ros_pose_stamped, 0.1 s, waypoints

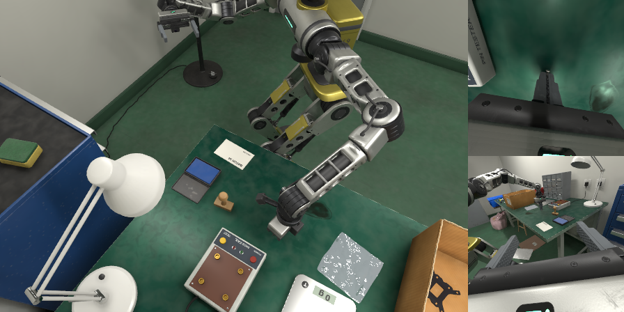R 484 -115 228, -15 98 -12, 98 16 10, 110. L 307 618 19, 1 -2 -100, -85 -53 0, 2. Camera 510 896 888, -12 -55 -83, -97 23 -1
right_pose: {position: {x: 0.4838, y: -0.1152, z: 0.2277}, orientation: {x: -0.458, y: -0.590, z: -0.458, w: 0.482}}
right_gripper: {position: 0.1100}
left_pose: {position: {x: 0.3074, y: 0.6178, z: 0.0187}, orientation: {x: 0.873, y: -0.487, z: 0.010, w: 0.005}}
left_gripper: {position: 0.0022}

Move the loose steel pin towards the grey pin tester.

right_pose: {position: {x: 0.4837, y: -0.1152, z: 0.2278}, orientation: {x: -0.458, y: -0.590, z: -0.458, w: 0.482}}
left_pose: {position: {x: 0.3052, y: 0.6184, z: 0.0107}, orientation: {x: 0.870, y: -0.493, z: 0.010, w: 0.005}}
left_gripper: {position: 0.0000}
